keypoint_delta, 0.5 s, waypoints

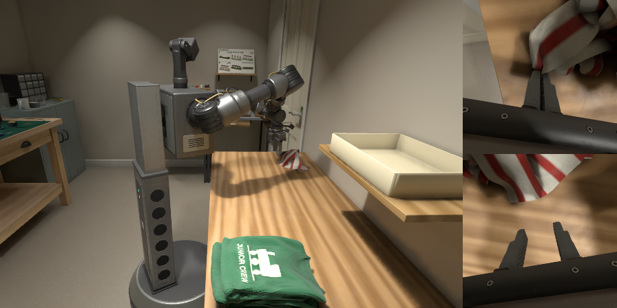R 268 465 1349, 11 99 10, 38 5 -92, 40. L 319 551 1557, 28 96 -9, -30 0 -95, 2. Base. Camera 566, 1 34 94, 100 -2 0

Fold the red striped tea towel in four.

R517517531497502496490501493 L497489505503500507500500499 B500500500
